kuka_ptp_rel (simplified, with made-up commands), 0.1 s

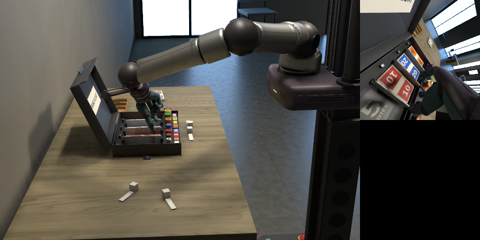R joints -46 79 -62 71 28 78 78, 552 36 68, -34 2 -94, -1 -100 -1, 67, tips 16 6 125, 24 88 125, 6 88 125, -10 41 64, -21 39 58. Torso joints 757. Base. Camera 529 1523 671, -4 -93 -37, -100 5 -1

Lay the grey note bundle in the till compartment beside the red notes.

SET_ring({ring_x 0.0, ring_y -1.0, ring_z 0.6})
